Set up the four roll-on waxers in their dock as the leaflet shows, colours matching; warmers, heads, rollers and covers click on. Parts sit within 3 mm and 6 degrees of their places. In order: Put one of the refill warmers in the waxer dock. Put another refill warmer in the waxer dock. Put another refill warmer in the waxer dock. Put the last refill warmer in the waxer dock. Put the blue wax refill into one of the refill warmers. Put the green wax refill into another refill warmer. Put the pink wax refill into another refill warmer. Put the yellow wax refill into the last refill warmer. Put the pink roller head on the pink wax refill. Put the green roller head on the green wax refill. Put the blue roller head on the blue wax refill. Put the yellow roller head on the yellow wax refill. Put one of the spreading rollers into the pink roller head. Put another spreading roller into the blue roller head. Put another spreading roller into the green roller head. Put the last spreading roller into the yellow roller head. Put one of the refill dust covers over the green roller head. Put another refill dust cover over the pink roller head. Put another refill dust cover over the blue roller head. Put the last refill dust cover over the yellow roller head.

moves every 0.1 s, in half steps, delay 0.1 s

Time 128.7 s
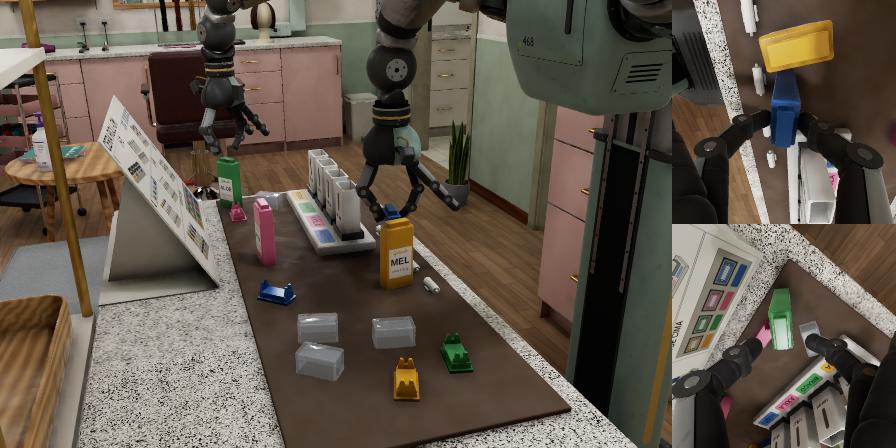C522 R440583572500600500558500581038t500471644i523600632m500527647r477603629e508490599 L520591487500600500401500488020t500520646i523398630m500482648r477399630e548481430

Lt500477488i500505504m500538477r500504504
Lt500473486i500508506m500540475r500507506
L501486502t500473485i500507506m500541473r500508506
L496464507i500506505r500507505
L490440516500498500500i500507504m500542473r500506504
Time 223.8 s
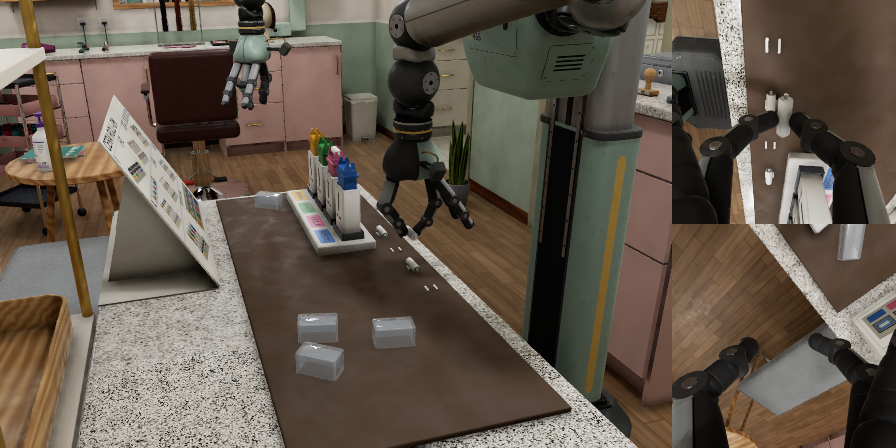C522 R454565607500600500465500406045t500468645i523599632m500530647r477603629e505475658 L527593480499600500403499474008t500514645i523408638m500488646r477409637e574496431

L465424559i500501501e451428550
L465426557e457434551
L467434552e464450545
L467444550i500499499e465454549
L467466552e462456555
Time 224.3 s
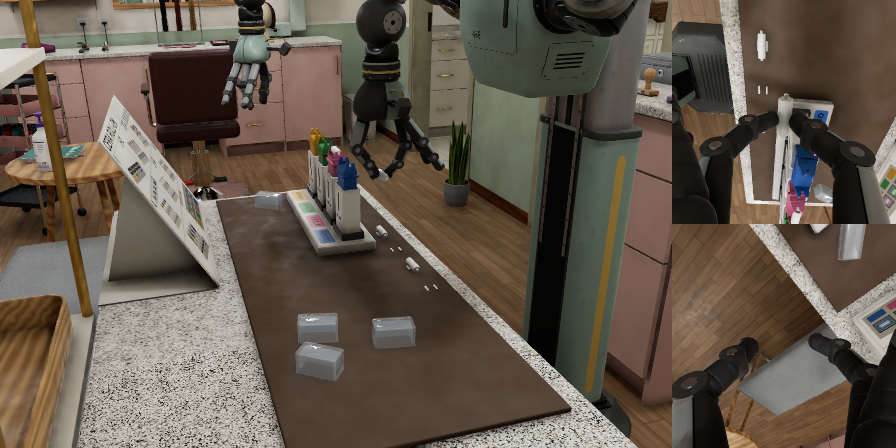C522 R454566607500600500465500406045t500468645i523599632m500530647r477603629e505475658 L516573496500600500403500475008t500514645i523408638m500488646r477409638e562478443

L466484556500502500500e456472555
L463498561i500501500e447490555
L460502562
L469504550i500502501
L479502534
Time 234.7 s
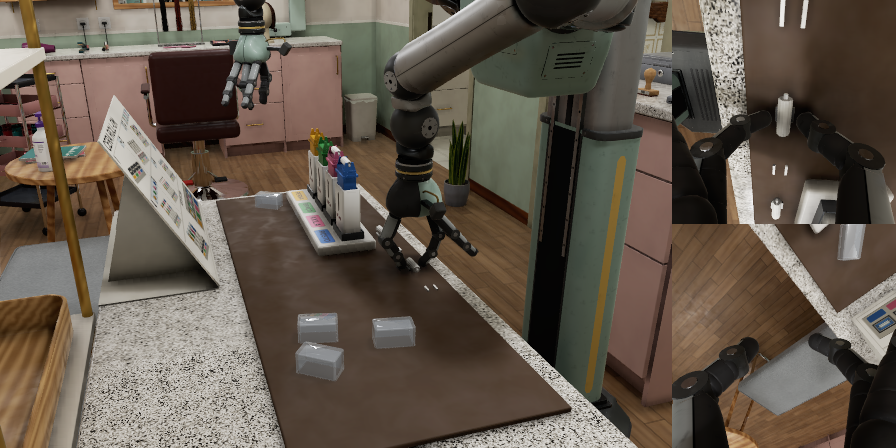C522 R454566607500600500465500406045t500468645i523599632m500530647r477603629e505475658 L530613487500600500403500474021t500520645i523399631m500482646r477399631e565504435

Lt500495500m500504500r500498498
Lt500495500m500504500
Lt500495500m500504500
Lt500495500m500504500
Lt500494499m500505500
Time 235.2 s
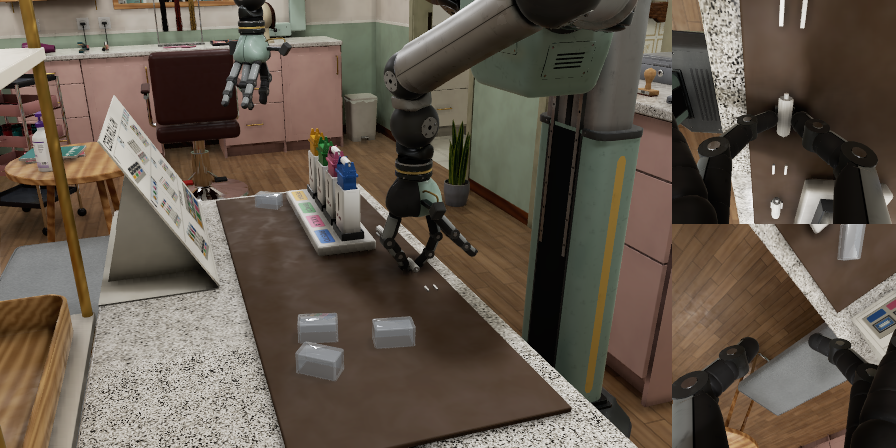C522 R454566607500600500465500406045t500468645i523599632m500530647r477603629e505475658 L530613487500600500403500474011t500515645i523400631m500487646r477400631e565504435

Lt500498499m500501499
Lt500496498i500500499m500505498r500499499
Li500502501r500501501
Li500502502m500506498r500502502
Lt500496499i500501500r500502502
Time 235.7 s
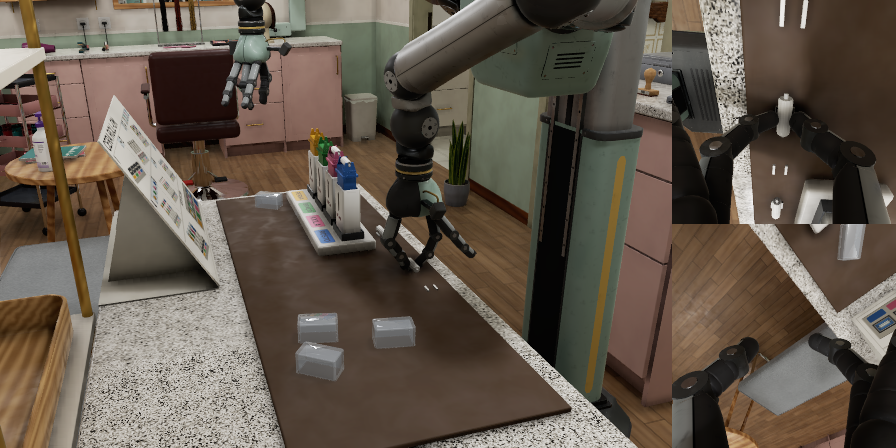C522 R454566607500600500465500406045t500468645i523599632m500530647r477603629e505475658 L530613487500600500403500474008t500514645i523404635m500488646r477401633e565504435

hold
Li500499499r500502501
L502496500
L499478506
L493452513
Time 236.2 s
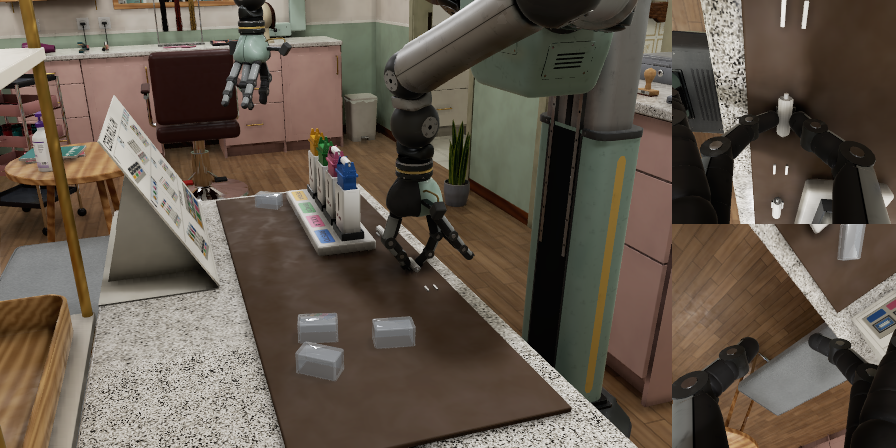C522 R454566607500600500465500406045t500468645i523599632m500530647r477603629e505475658 L530613487500600500403500474008t500514645i523407637m500488646r477407637e565504435

L488428526
L483414537e478446523
L479406544
L477406546
L478408546e477440534
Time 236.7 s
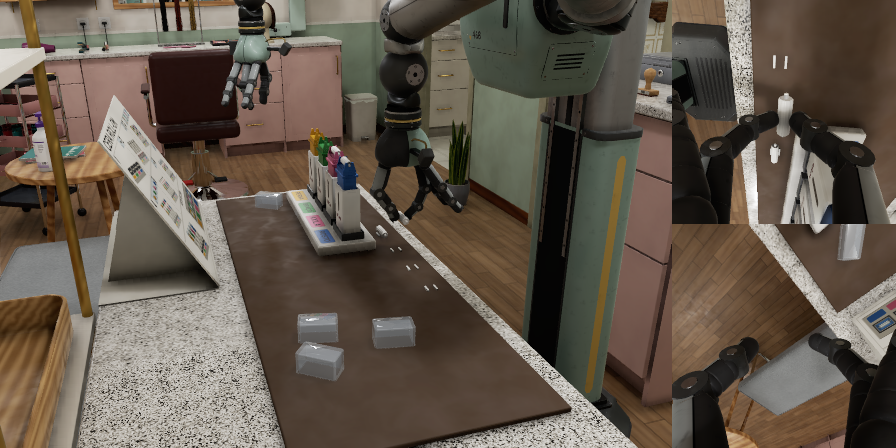C522 R454566607500600500465500406045t500468645i523599632m500530647r477603629e505475658 L525592496500600500403500474008t500514645i523407637m500488646r477409638e562493438

L478410546e482420541
L479416542e485428544
L480430540e485450537
L476454548500502500500
L469476558
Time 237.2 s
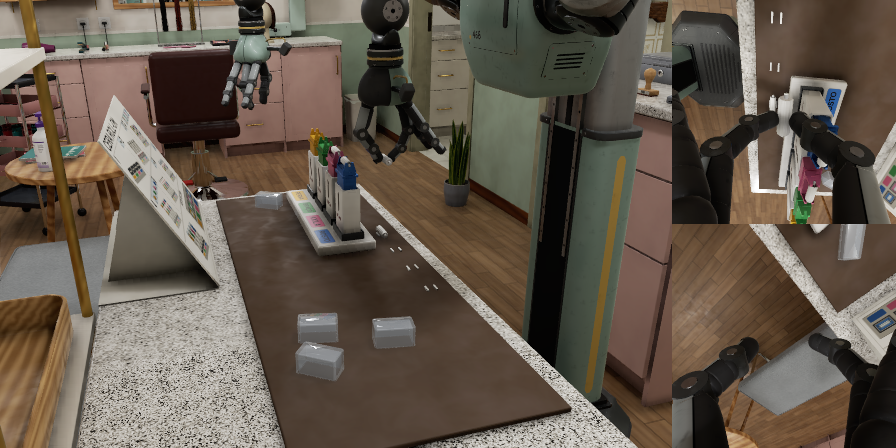C522 R454565607500600500465500406045t500468645i523599632m500530647r477603629e505475658 L518569509500600500403500474008t500514645i523407637m500488646r477409638e555474450

L463492577
L456498588
L452498595e437496588
L455500592e445496590
L457498592
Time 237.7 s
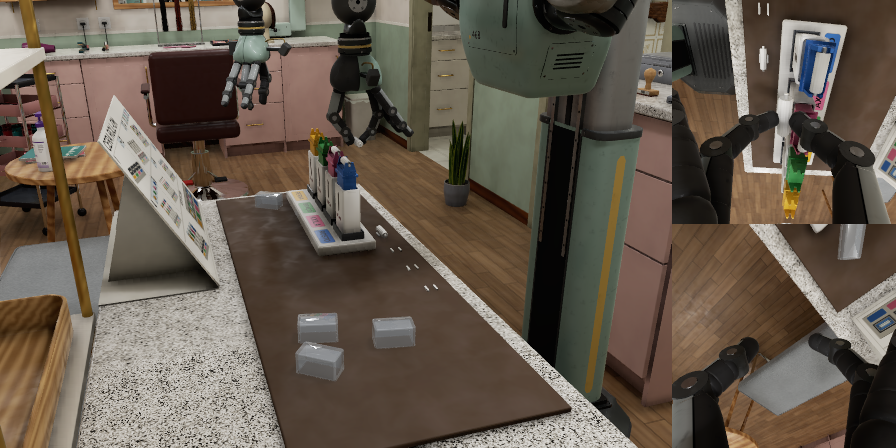C522 R454566607500600500465500406045t500468645i523599632m500530647r477603629e505475658 L507568530500600500403500475008t500514645i523407637m500488646r477409638e542473467

L455500592502502500500
L459504583
L464506572
L472504555500500502500
L483504537
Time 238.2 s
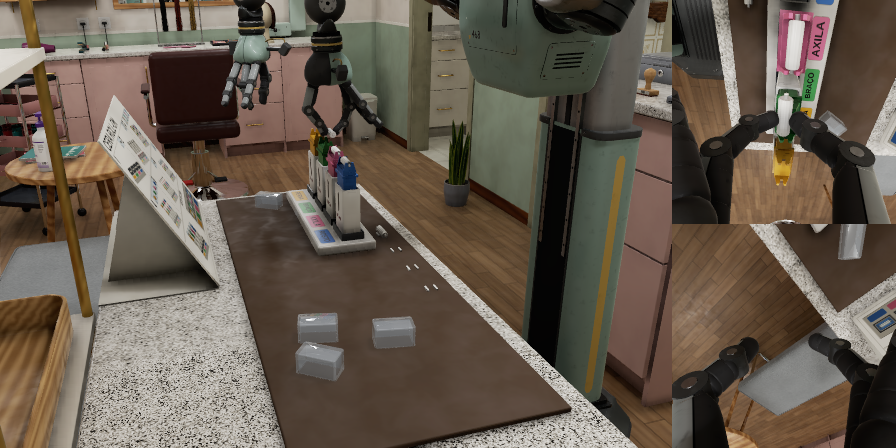C522 R454566607500600500465500406045t500468645i523599632m500530647r477603629e505475658 L495569552501600500403501476008t500514645i523407637m500488646r477409638e531474490

L494502517
hold
hold
hold
hold
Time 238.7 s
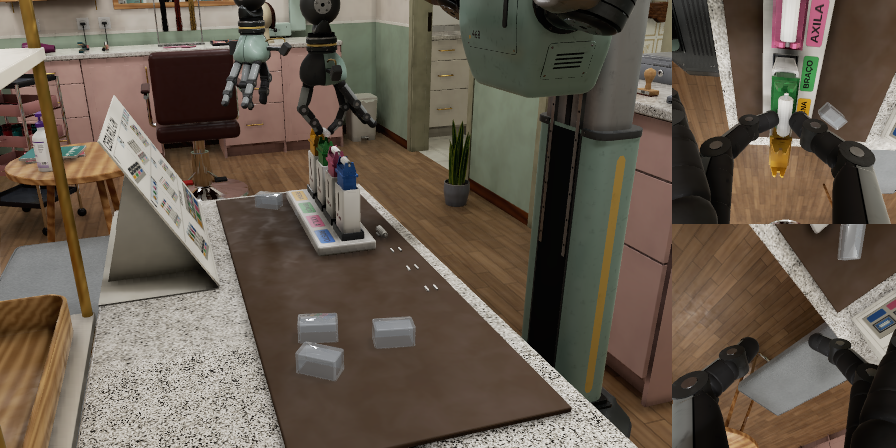C522 R454566607500600500465500406045t500468645i523599632m500530647r477603629e505474658 L493570556500600500403500476008t500514645i523407637m500488646r477409638e529475496

hold
L505498497
hold
hold
hold
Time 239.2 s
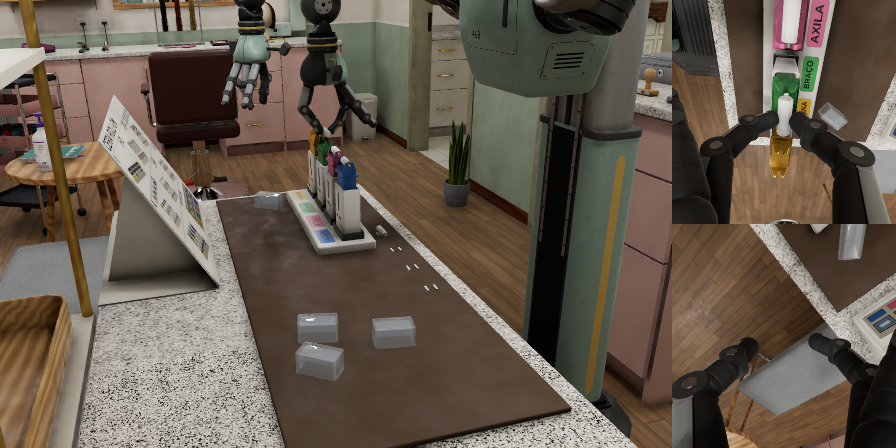C522 R454566607500600500465500406045t500468645i523599632m500530647r477603629e505475658 L493570556500600500403500476008t500514645i523407637m500488646r477409638e529475495

L502504500500500502500
L502510500
L502512500500502502500
L502510499
L502510499
L502510499
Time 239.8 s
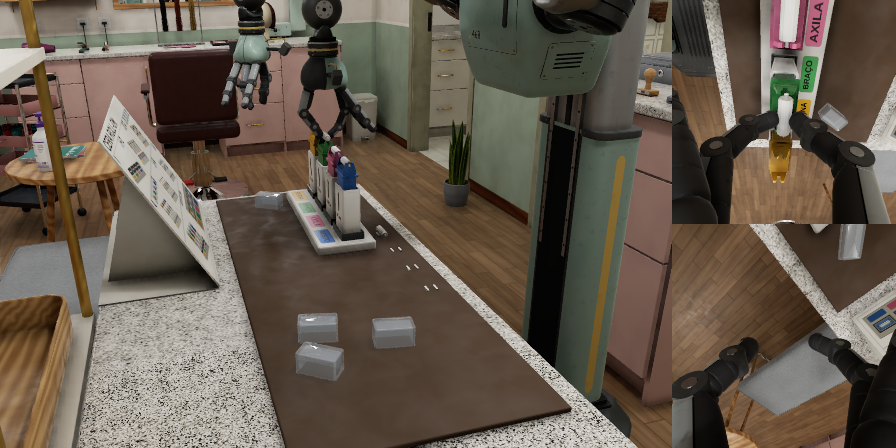C522 R454566607500600500465500406045t500468645i523599632m500530647r477603629e505475658 L493572556499600499403499477008t500514645i523407637m500488646r477409638e528476496

L504508499
L504506499
L502504499
L502502499
hold
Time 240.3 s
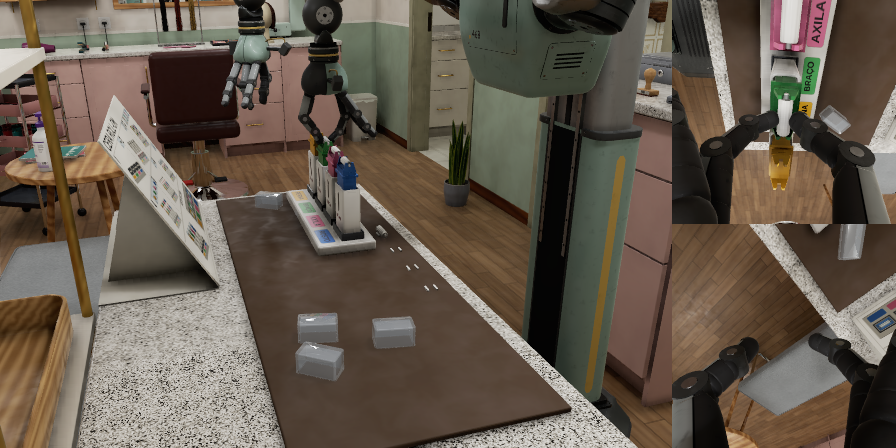C522 R454566607500600500465500406045t500468645i523599632m500530647r477603629e505475658 L493575556499600499403499476008t500514645i523407637m500488646r477409638e528478496

L502500499
hold
hold
L502502499t500494498m500510496
L502504499t500485494i500497498m500523489
L502508499t500476487i500499499m500535478r500497498
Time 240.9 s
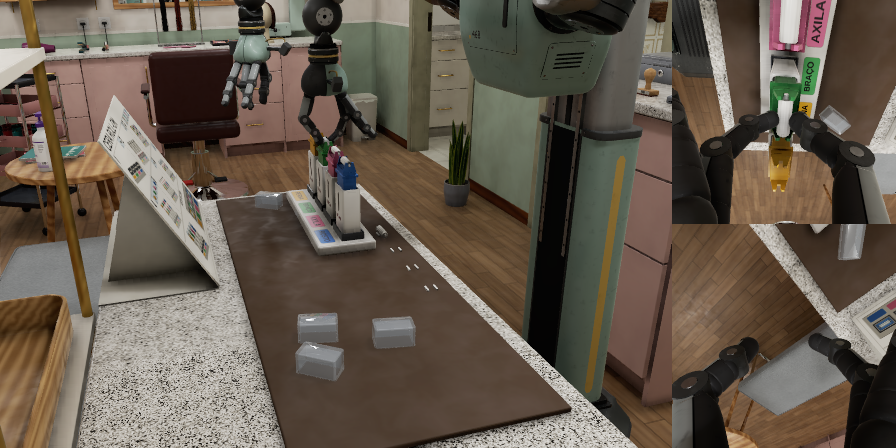C522 R454566607500600500465500406045t500468645i523599632m500530647r477603629e505474658 L493575556499600499403499476007t500513645i523406637m500489646r477409638e527478496

L502512499t500471483i500501501m500540471r500499499
L502514499i500504503m500540472r500501500
L504516499t500473484i500506504r500502502
L505516497i500504503r500506504
Lt500473484m500540473r500507504
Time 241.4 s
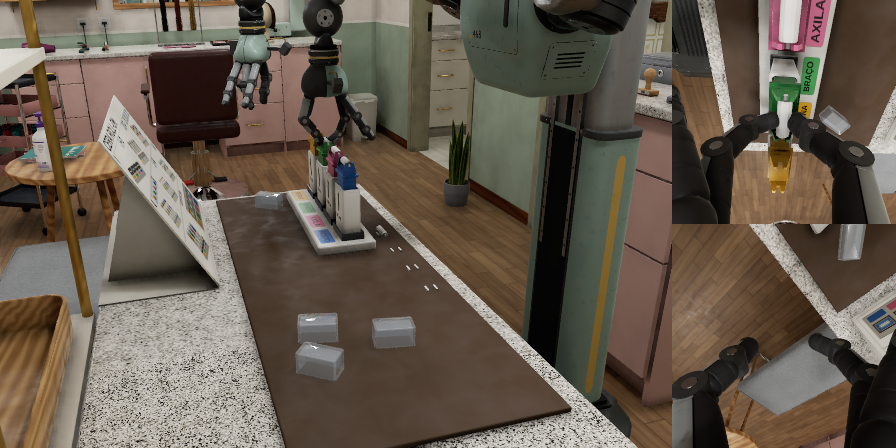C522 R454565607500600500465500406045t500468645i523599632m500530647r477603629e505475658 L493575556498600499403498476005t500512644i523410639m500489645r477409639e527479496

L502506499i500502501r500505503e500502502
L504496499i500501500r500503502e503492503
L504490499r500503502
L502486499i500503501r500502501
Li500506503r500501500
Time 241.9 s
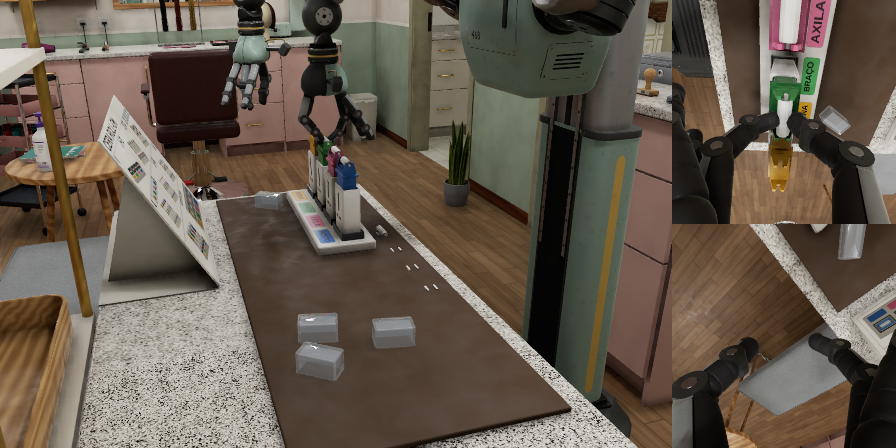C522 R454566607500600500465500406045t500468645i523599632m500530647r477603629e505475658 L493575556499600499403499476005t500512644i523412640m500489646r477416643e528477496

hold
Li500506503r500501500
Li500505502r500503501
hold
L504502499r500504501
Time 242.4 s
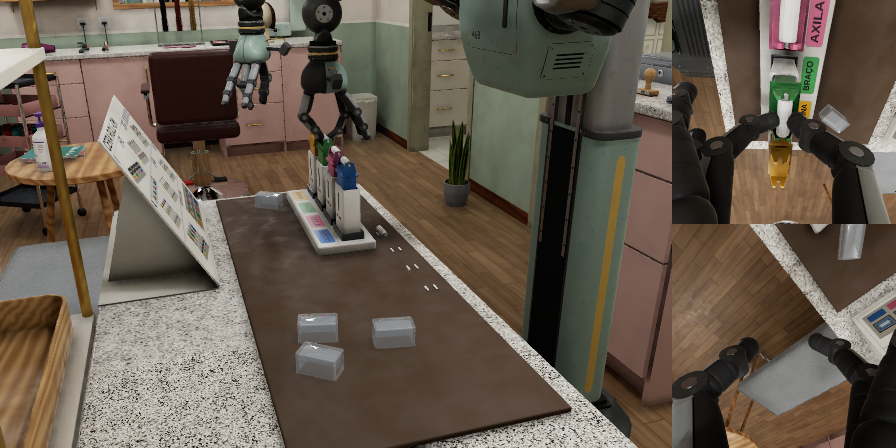C522 R454566607500600500465500406045t500468645i523599632m500530647r477603629e505475658 L493574556499600499403499476005t500512644i523421644m500489646r477419644e528477496

L504508499t500479489m500532481r500502501
Lt500493497m500512495r500499500
Lt500501500i500499500m500501500
L502498499m500499500
hold
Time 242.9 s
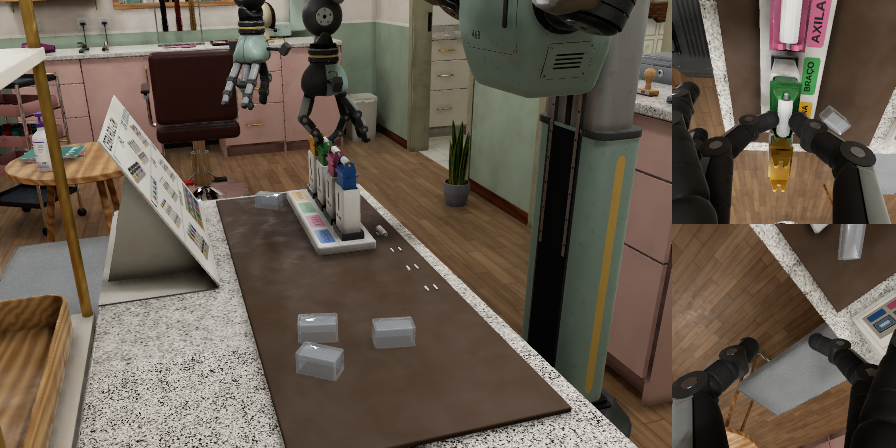C522 R454566607500600500465500406045t500468645i523599632m500530647r477603629e505475658 L493575556499600499403499476008t500514645i523421645m500488646r477420644e528477496

Lt500500499m500500499
Lt500502499m500498499
Lt500507500i500492496m500493500r500492496
Lt500510500i500486492m500491500r500487492
Lt500507501i500485491m500493501r500487492
Li500487491m500497501r500488492
Li500489492r500489492
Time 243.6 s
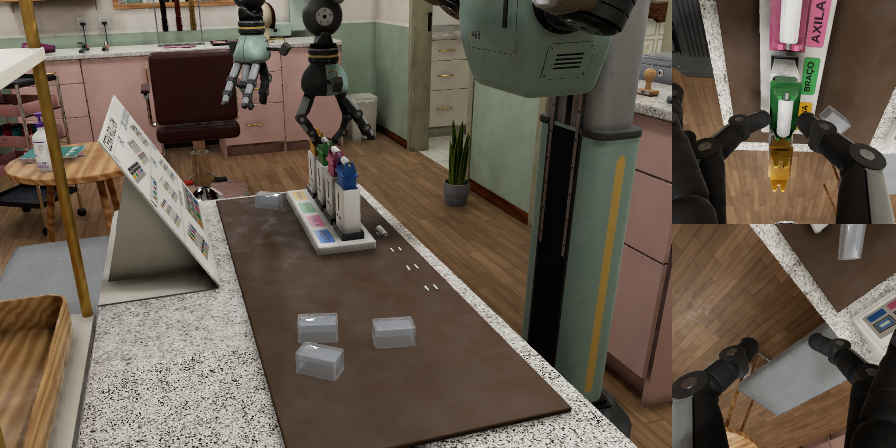C522 R454566607500600500465500406045t500468645i523599632m500530647r477603629e505475658 L493575556499600499403499476026t500522644i523407637m500479646r477407637e528477496

hold
Li500495496r500496496
L502498499r500498498
L502496499r500497497
L502492499r500497498
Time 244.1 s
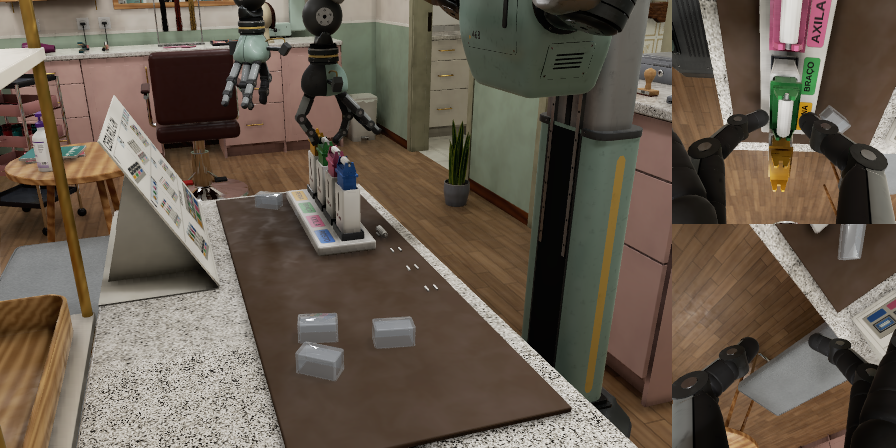C522 R454566607500600500465500406045t500468645i523599632m500530647r477603629e505475658 L493575556499600499403499476027t500523645i523397629m500478647r477401632e528477496

L503478497
L508466494t500498500m500502500r500498498
L519470480500498502500m500504499
L534484463t500492498i500502502m500513496r500502502
L553496443501498502500t500498500i500500499m500502500r500499499
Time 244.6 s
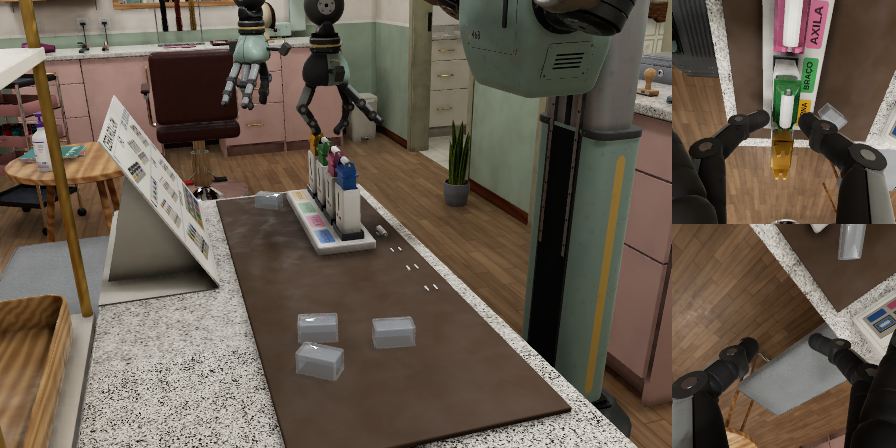C522 R454566607500600500465500406045t500468645i523599632m500530647r477603629e505475658 L495569553498600499403498476023t500521645i523397629m500481646r477398630e531474491

L567500428501498504500t500495499i500501500m500507498r500501501
L573500421499498504500t500501501i500498498m500496502r500499499
L569500428i500498498e535492430
L558508440500498502500i500498498
L544520453500498502500i500496496
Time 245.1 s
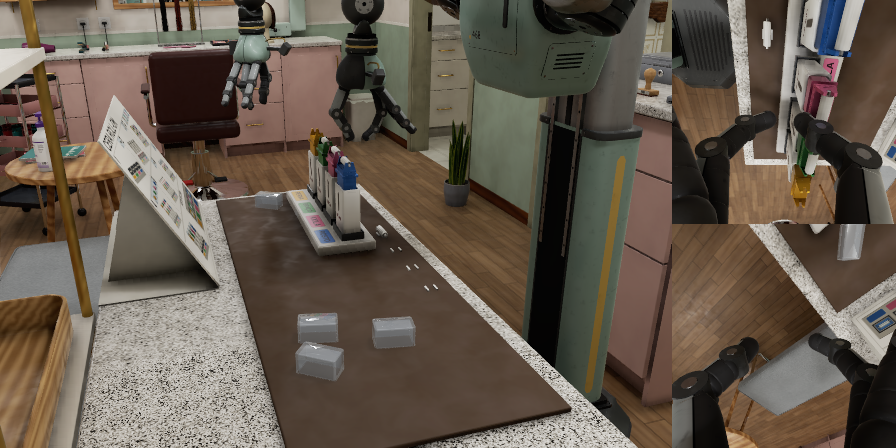C522 R454565607500600500465500406045t500468645i523599632m500530647r477603629e505475658 L511569536495600499403495474016t500518645i523401632m500484646r477399631e538472473

L538548462i500497498
L533574467498500501500m500499500
L525590475i500496496r500498498
L518594484i500498498e479560495
L510590492e477562503
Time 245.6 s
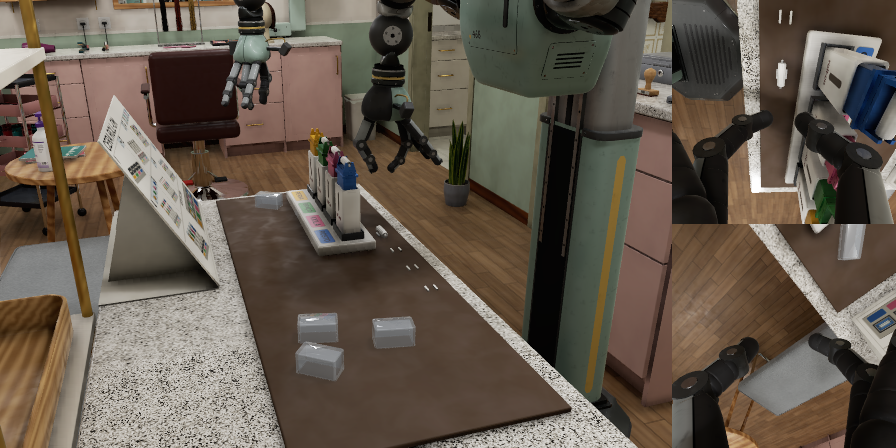C522 R454566607500600500465500406045t500468645i523599632m500530647r477603629e505475658 L520585527493600498404493474019t500519645i523399630m500482647r477399631e539482464

L505582497r500497497e478558505
L504564501r500497497e482546506
L502540500e491530504
L502518500502498500500e498514500
L504506499
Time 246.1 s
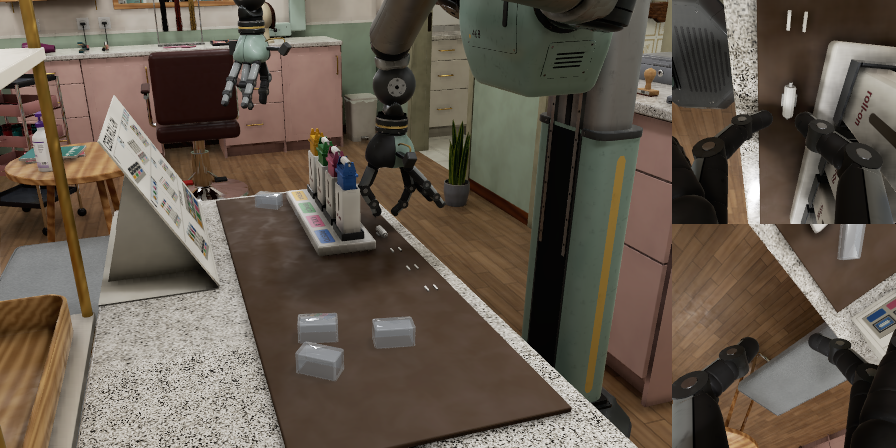C522 R454566607500600500465500406045t500468645i523599632m500530647r477603629e505475658 L521605526493600498404493474019t500519645i523398629m500482647r477399631e534495466

hold
hold
L498500500500502502500
hold
L498504500
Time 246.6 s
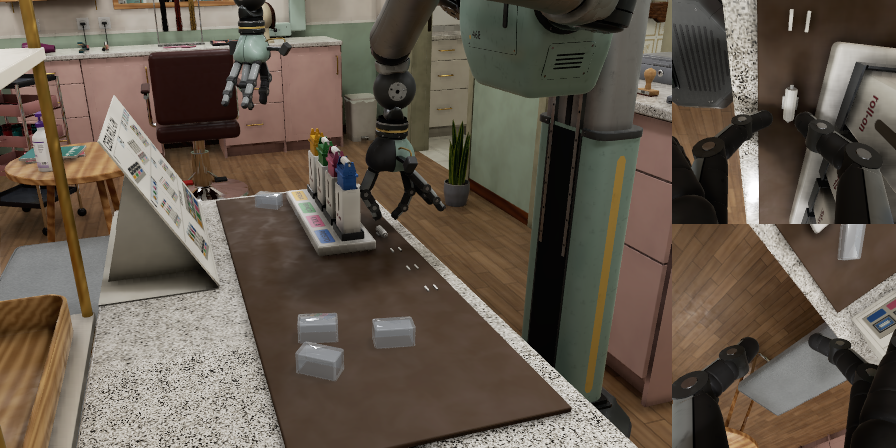C522 R454566607500600500465500406045t500468645i523599632m500530647r477603629e505475658 L521606526493600498404493474019t500519645i523398629m500482647r477399631e534496466

L498510500
L500516500
L500520500
L500522500
L502522499
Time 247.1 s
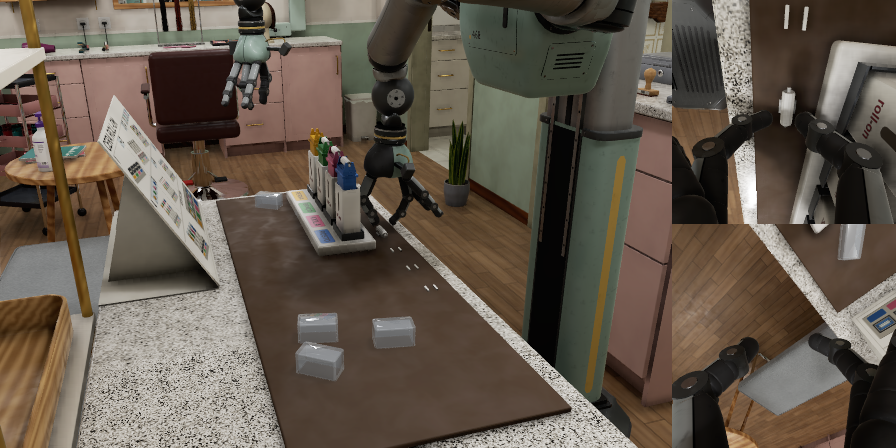C522 R454566607500600500465500406045t500468645i523599632m500530647r477603629e505475658 L520610526493600498404493474019t500519645i523398629m500482647r477399631e533499466

L502516499
L502510500
L502504500
hold
Lt500498500m500501500r500498498
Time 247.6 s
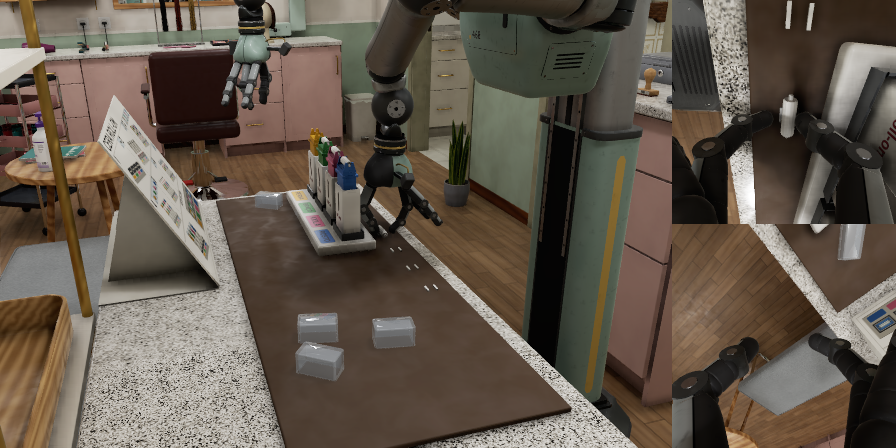C522 R454566607500600500465500406045t500468645i523599632m500530647r477603629e505475658 L520613526493600498404493474019t500519645i523398629m500482646r477399631e532501467

Lt500495500m500505500
hold
Lt500500499
Lt500501500m500505500
Lm500505500
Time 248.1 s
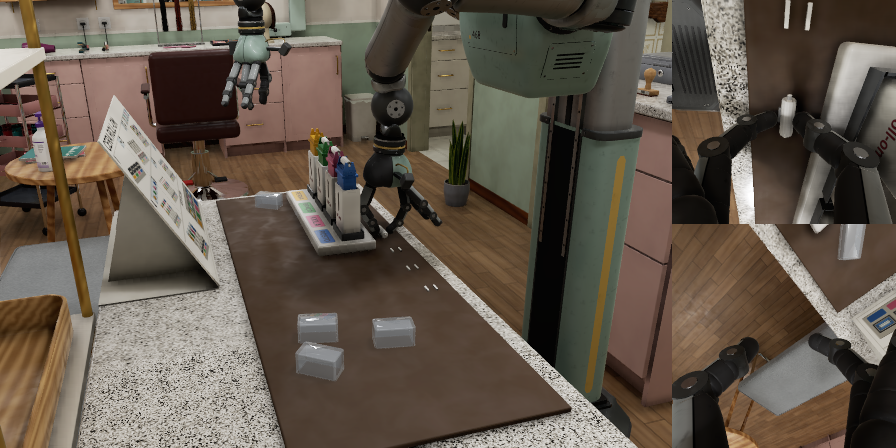C522 R454566607500600500465500406045t500468645i523599632m500530647r477603629e505475658 L520613526493600498404493474013t500518645i523398629m500487646r477400632e532501467

Lm500505500
Lm500505500
Lm500505500
Lt500498499m500502499
Lt500495498i500503503m500505497r500499499
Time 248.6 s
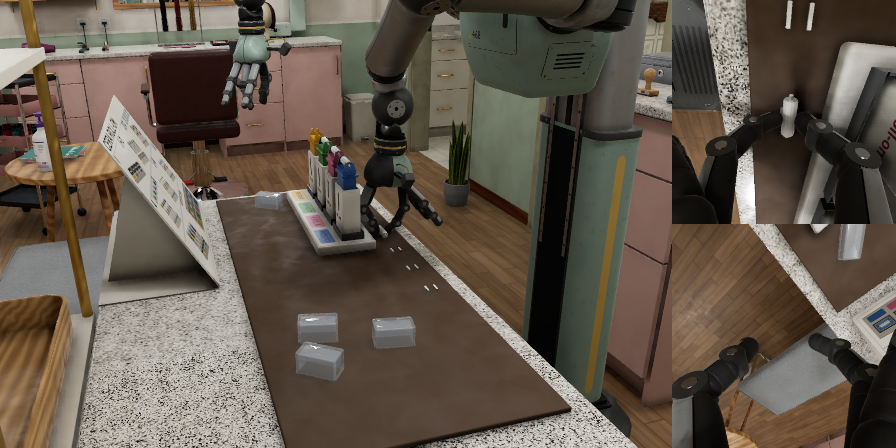C522 R454566607500600500465500406045t500468645i523599632m500530647r477603629e505475658 L520613526493600498404493474009t500519645i523398629m500492647r477400632e532501467

Li500506505r500501501
Lt500495499i500506505m500505498r500502502
hold
Li500504503r500502501
Li500504503
hold
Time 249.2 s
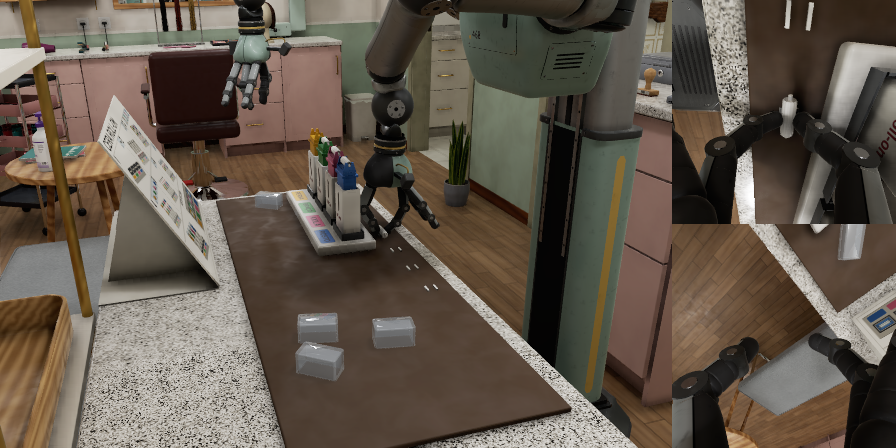C522 R454566607500600500465500406045t500468645i523599632m500530647r477603629e505475658 L520613526493600498404493474008t500517645i523405635m500492646r477404635e532501467

Li500503502r500504503
L502494499
L504486499
L506474499
L508464502
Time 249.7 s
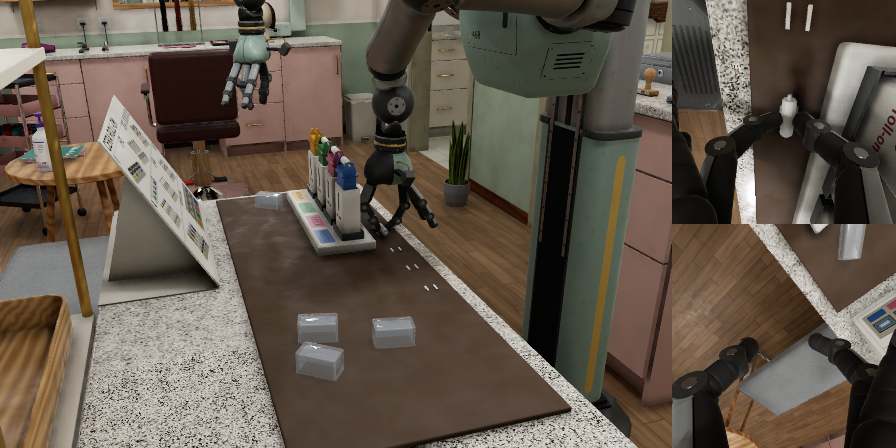C522 R454566607500600500465500406045t500468645i523599632m500530647r477603629e505475658 L520611526493600498404493474008t500517645i523408638m500491647r477408637e533500466

L502444507
L495424511500502500500
L493410513e513436505
L490404514e517430508
L489408518500500498500e516440510
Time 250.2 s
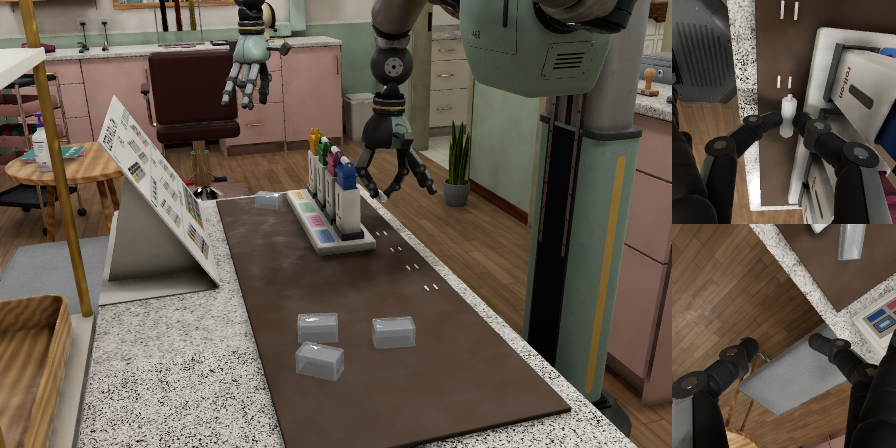C522 R454565607500600500465500406045t500468645i523599632m500530647r477603629e505475658 L519592528493600498404492475008t500517645i523408638m500491647r477408638e535489466

L486420523e513450515
L477424536
L467428552500500498500
L459448568499500496500
L452468579
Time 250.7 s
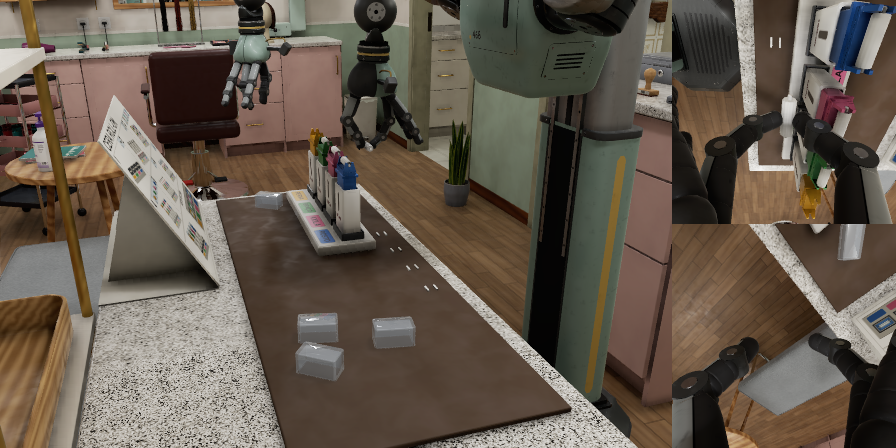C522 R454565607500600500465500406045t500468645i523599632m500530647r477603629e505475658 L512570541495600499403495475008t500517645i523408638m500491647r477408638e536473477

L449484584500500498500
L449494582501500496500
L449498582e476506591
L449498582502502499500e482506592
L455502575502502499500
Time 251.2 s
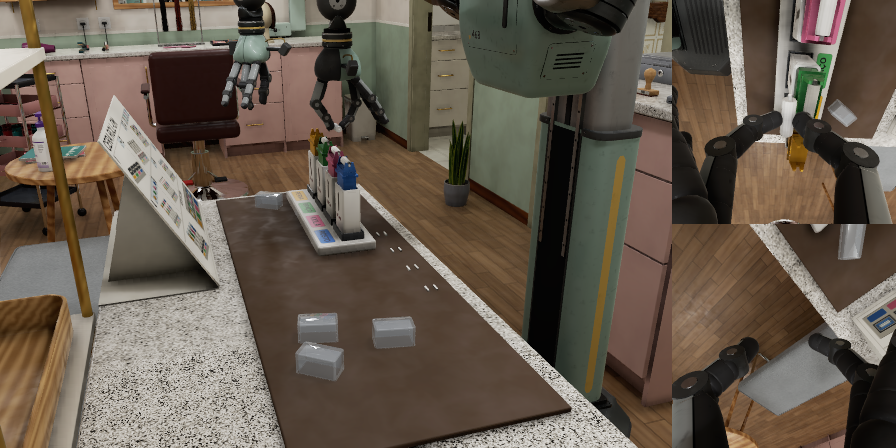C522 R454566607500600500465500406045t500468645i523599632m500530647r477603629e505475658 L498568562498600499403498475008t500517645i523408638m500491647r477408638e529474496

L459504566
L470504548502500500500
L482504531
L492502515500500500500
hold
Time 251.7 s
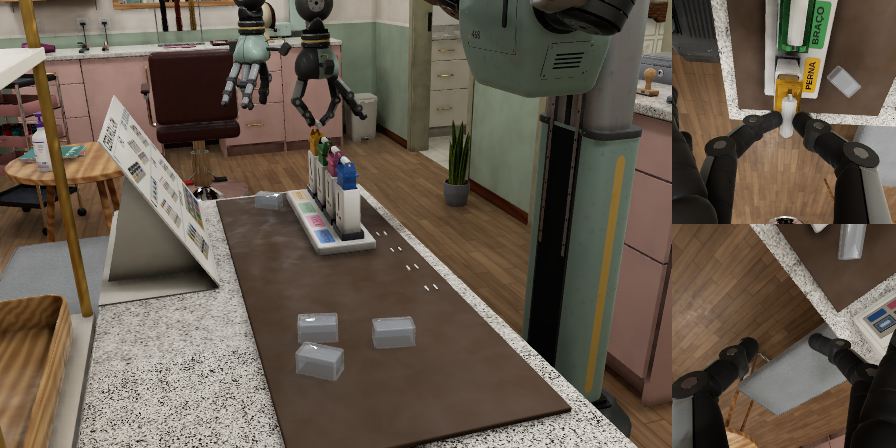C522 R454566607500600500465500406045t500468645i523599632m500530647r477603629e505475658 L489570576500600500403500475008t500517645i523408638m500491647r477408638e527477514

hold
hold
L502504499501500502500
L502510499500500502500
L502512499500500502500
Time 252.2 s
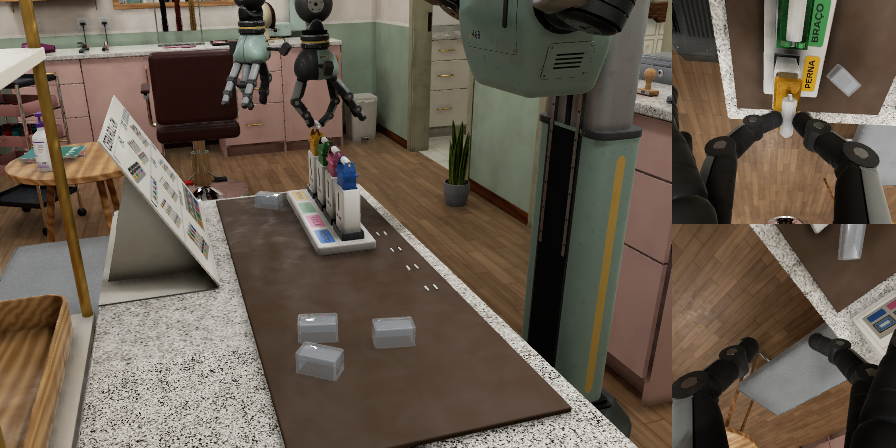C522 R454566607500600500465500406045t500468645i523599632m500530647r477603629e505475658 L489571576500600499403499475008t500517645i523408638m500491647r477408638e527478516

L502510500
L504510499
L504510499
L502508499
L502508499
